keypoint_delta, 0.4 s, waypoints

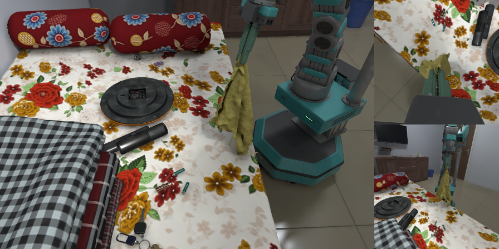R 140 410 662, -23 96 -19, -65 0 76, 2. Camera 771, -1 70 71, 100 1 0

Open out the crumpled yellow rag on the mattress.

R518492482500500501497496483
